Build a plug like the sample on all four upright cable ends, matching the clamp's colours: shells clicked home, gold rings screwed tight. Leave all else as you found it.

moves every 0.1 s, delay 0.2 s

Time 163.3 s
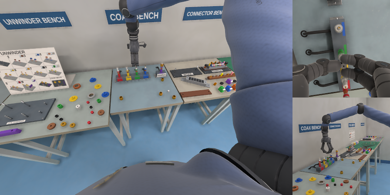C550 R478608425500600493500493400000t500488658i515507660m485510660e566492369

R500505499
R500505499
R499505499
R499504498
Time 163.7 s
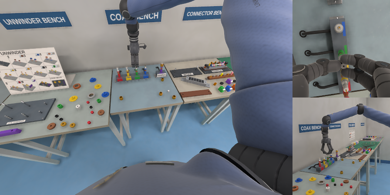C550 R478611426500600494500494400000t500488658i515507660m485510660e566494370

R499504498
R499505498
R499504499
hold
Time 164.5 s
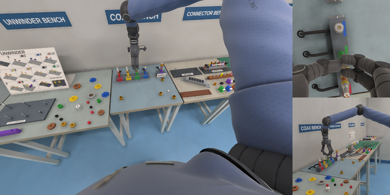C550 R478614425500600493500493400000t500489658i515507660m485510660e566496371

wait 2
Rt500499500m500499500
Rt500495500i500506500m500505500
R499498499t500490501i500513501m500510501
Rt500489501i500515501m500512500
hold
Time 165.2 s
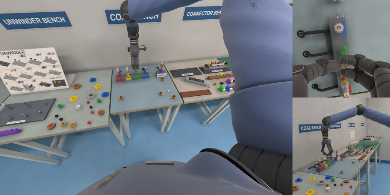C550 R478614425500600493500493400003t500486658i515510659m485512660e566496371

Rt500496500
hold
R500496499
R502487497
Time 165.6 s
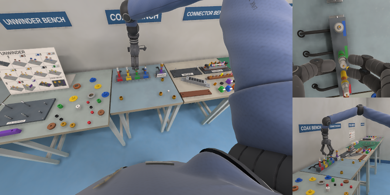C550 R478613425500600494500494400023t500476659i515522660m485522660e566495371

R507478494
R520477485
R534482476
R543492471500502500500
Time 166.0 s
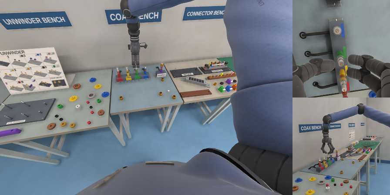C550 R481608424500600494500494400024t500476659i515523660m485522660e568493369

R545502469501503500500e551500488
R544511470501504500500e549505489
R542514470501504499500e547508489
R543517470500504499500e547512489
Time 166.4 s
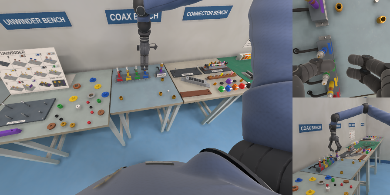C550 R498606412499600496497496400024t500476659i515523660m485522660e588490364

R543519470500503500500e546513487
R542521471501503500500
R541522471501504499500
R540522472501504499500
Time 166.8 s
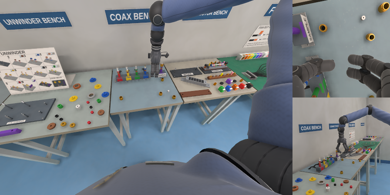C550 R516614400499600497492497400024t500476659i515523660m485522660e608493359

R539524473501504499500
R536524475501504500500e537518484
R532522478501504500500
R523516484
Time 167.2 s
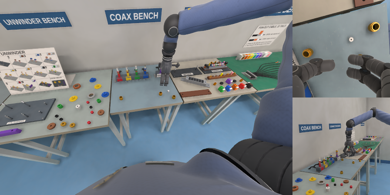C550 R533625389500600499486499401024t500476659i515523660m485522660e625500352

R514512489
R505506494
R501501497
hold
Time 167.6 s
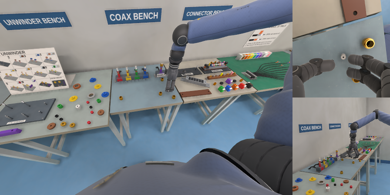C550 R542632384499600500483500401024t500476659i515523660m485522660e636506348

hold
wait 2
R500506500t500506500i500495500m500495500
R500514500
R499517499t500505500i500495500m500495500
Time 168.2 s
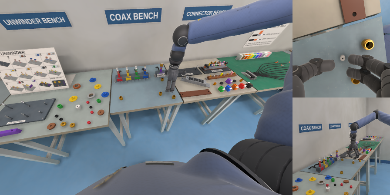C550 R542632383500600500483500401024t500476659i515523660m485522660e636506347

R499515499t500503500i500494500m500495500
R499512499t500503500i500495500m500495500e498506504
R500508499t500503500i500494500m500495501
R499503499t500504499i500494499m500495500
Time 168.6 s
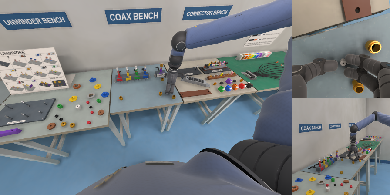C550 R542639383500600499483499401011t500482659i515516661m485516660e635510349

Rt500504500i500494500m500495500
Rt500504500i500495500m500495500
Rt500499500i500499500m500499500
Rt500500499i500500499m500499499
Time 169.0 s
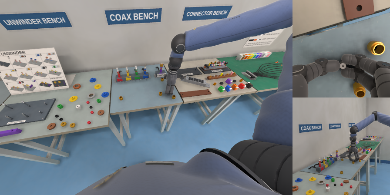C550 R542641384500600500483500401001t500486659i515509660m485510660e635511350

hold
Rt500502499i500499499m500498499
hold
R499497500
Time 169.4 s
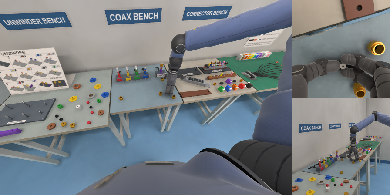C550 R542641384500600500483500401000t500486658i515508660m485509660e635511350

R495489502
R490479507
R480470515
R472467522499500499500
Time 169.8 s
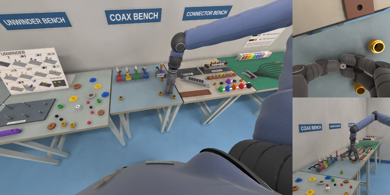C550 R541639384500600500483500401000t500487658i515508659m485509660e634510350

R466468527e466480514
R464470529498500500500e464482514
R464471530e464485514
R463472530499500500500e462488515
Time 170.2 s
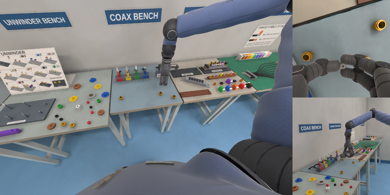C550 R530626394500600499483499401000t500487658i515508659m485509660e624502354

R463474530499500500500e461490515
R461475531e459491514
R461476532499500501500e457491513
R462478531
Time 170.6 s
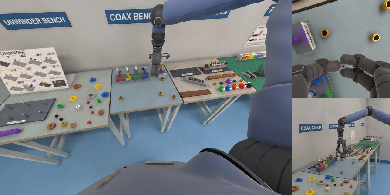C550 R515615407500600496483496401000t500487658i515508659m485509660e608496360

R464480529499500500500
R468485525
R475491520500500500500
R484497513
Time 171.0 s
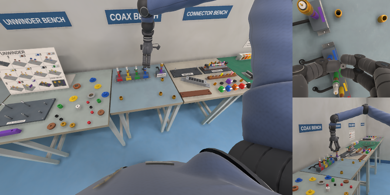C550 R500607420499600493483493402000t500487658i515508659m485509660e590492365

R493499505
R497499500
hold
hold
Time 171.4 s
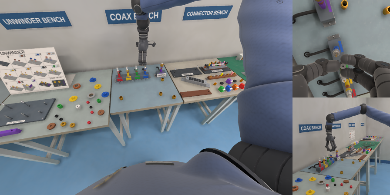C550 R494606425499600493483493402000t500487658i515508659m485509660e581492367

hold
R501500501
R503500502
R503501503
R503500503
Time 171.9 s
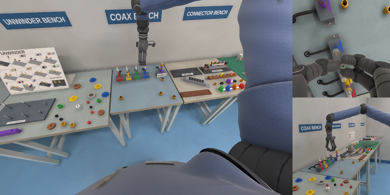C550 R494606425499600494483494402000t500487658i515508659m485509660e581492367

R503501503
R503501503
R503502503
R502502502
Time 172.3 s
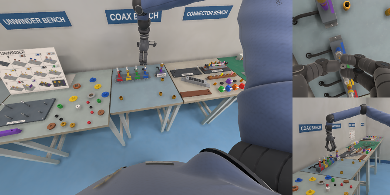C550 R496607427499600493483493402000t500487658i515508659m485509660e581493367

R501503500
R500504499
R499504499
R499504499
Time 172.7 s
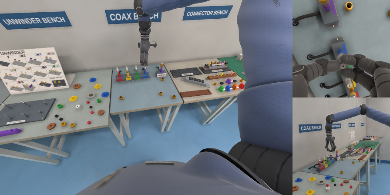C550 R497608428499600493483493402000t500487658i515508659m485509660e581494368

R499504499
R499505499
R499505499
R499505498e499503502
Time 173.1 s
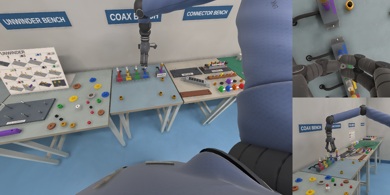C550 R497611428499600494483494402000t500487658i515508659m485509660e582495369

R499504498
R499504499
R499504499
R499502499
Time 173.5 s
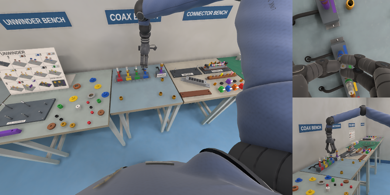C550 R497613428499600494484494402000t500487658i515507659m485509660e581496369

hold
hold
hold
Rt500495500i500506501m500506500
Rt500487501i500515501m500515501
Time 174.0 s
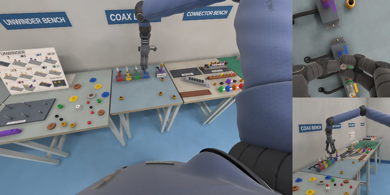C550 R497615428499600494483494402000t500487658i515507659m485508660e581497369

Rt500482501i500517501m500521501
Rt500486501i500518501
Rm500510500
Rt500497500
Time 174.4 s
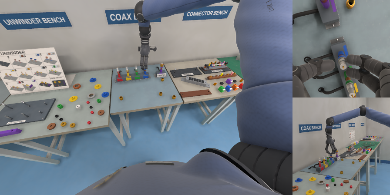C550 R497615428499600494483494402028t500473659i515521660m485524660e581497369

R499496498
R497487496500496500500
R494477491500490500500
R485475478501488500500
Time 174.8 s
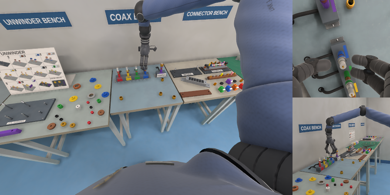C550 R497614428499600494484493402040t500468659i515530661m485530660e581497369

R475480464501488500500
R470492456500488500500e489490497
R468502454500488500500
R468510453500488500500
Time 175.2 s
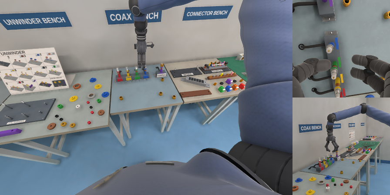C550 R490606418500600495500495400041t500468659i515531661m485531660e580491367

R469514454499488500500
R470517455499488500500
R470518456499488500500e479506506
R470520456500488500500e477507506
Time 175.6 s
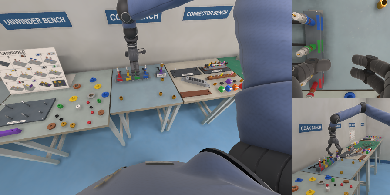C550 R477610399502600495518495402041t500468659i515531661m485531660e574489367

R470521456500488501500e475509506
R471523457500488501500
R472523459500488501500
R474523461500488500500
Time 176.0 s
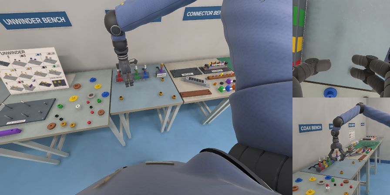C550 R464619382502600496535495406041t500468659i515531661m485531660e564491369

R477521465499489500500
R482517474499493501500
R489512484
R495506492
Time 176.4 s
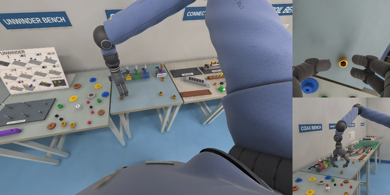C550 R454629366503600496550495413041t500468659i515531661m485531660e551496372

R498501497500500500500
hold
hold
hold
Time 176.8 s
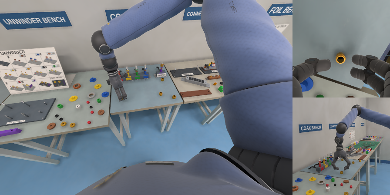C550 R452632364503600496551495414041t500468659i515531661m485531660e548498373

hold
R500499500
hold
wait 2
R499506499t500508500i500494500m500495500e497503501
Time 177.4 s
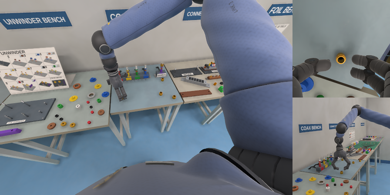C550 R452632364502600496551495414041t500468659i515531661m485531660e549498373

R499513499
R499516498m500495500
R500515499i500494500m500495500
R500512499i500494500m500495500
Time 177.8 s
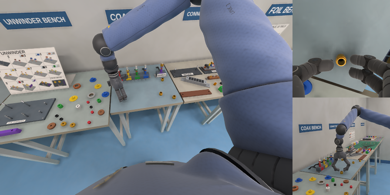C550 R452635364503600496551495414029t500474659i515526661m485527660e547499373

R500508499t500501500i500494500m500495500
R499503499t500503500i500494500m500495500
Rt500504500i500494500m500495500
Ri500494500m500495500
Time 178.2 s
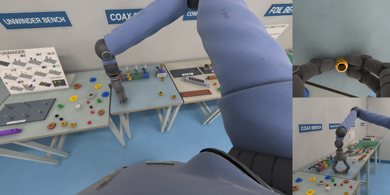C550 R452640364503600496551495414022t500476659i515519661m485521660e546503375

Rt500499499i500499499m500495500
Rt500500499i500498499m500499500
Rt500504498i500496498m500499499
Rt500507497i500495498m500497498
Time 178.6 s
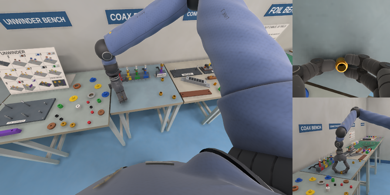C550 R452640364503600496551495414017t500477659i515516661m485516661e546503375

hold
R499497499t500506497i500494497m500496498
R499489503
R498480510
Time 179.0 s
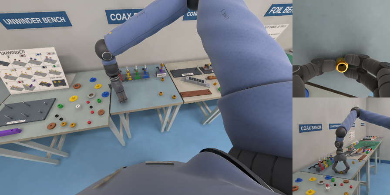C550 R452640364503600496551495414015t500479658i515516661m485516660e546503375

R496471522
R494466532500499500500i500493497m500496498e501480492
R493465540500492499500t500506498m500495498
R492467543500485499500t500507497i500492496m500494497
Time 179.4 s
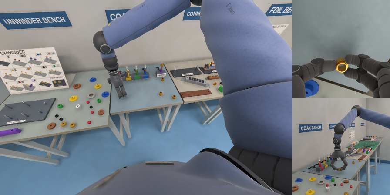C550 R451631371502600496551495414014t500479658i515516661m485516660e548500373

R492470544499482499500
R492470545499481499500
R492473545500481499500e477482489
R491472546500480499500e473483488
